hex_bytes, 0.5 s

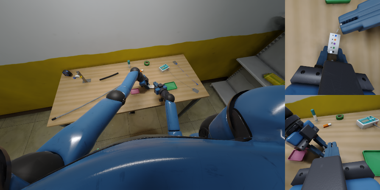R 111 681 507, -36 36 86, 92 -1 39, 3. L 54 744 520, 50 86 -1, -3 1 -100, 31. Camera 765, 0 87 50, 100 0 0

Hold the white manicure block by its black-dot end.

800800800800800800FEB8B27FF6CC800800800FFF
